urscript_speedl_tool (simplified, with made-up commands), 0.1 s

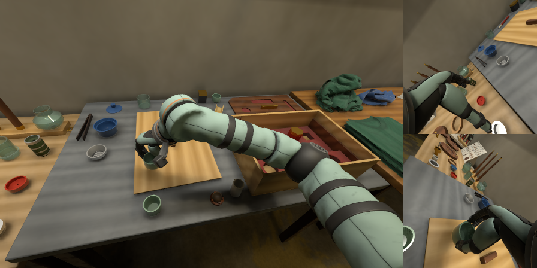R -111 374 296, 0 100 1, -88 -1 48, 38, tips 13 13 104, 17 64 106, 3 64 105. L -436 278 181, 1 100 0, 24 0 -97, 81, tips 13 10 103, 18 -89 104, 3 -90 105. Base. Head -14 26. Camera 468, 5 68 74, 100 -8 0

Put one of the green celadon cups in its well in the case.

right: speedl(in_tool([-0.128, -0.213, -0.061, 0.00, 0.00, 0.00]), a=5)
right: rq_move(181)
right: set_thumb([0.000, 0.000, 0.000])
right: set_index([0.000, 0.000, 0.000])
right: set_middle([0.000, 0.000, 0.000])
left: speedl(in_tool([0.000, 0.000, 0.000, 0.00, 0.00, 0.00]), a=5)
left: rq_move(0)
left: set_thumb([0.000, 0.000, 0.000])
left: set_index([0.000, 0.000, 0.000])
left: set_middle([0.000, 0.000, 0.000])
set_base([0.000, 0.000, 0.00])
set_head([0.00, 0.00])
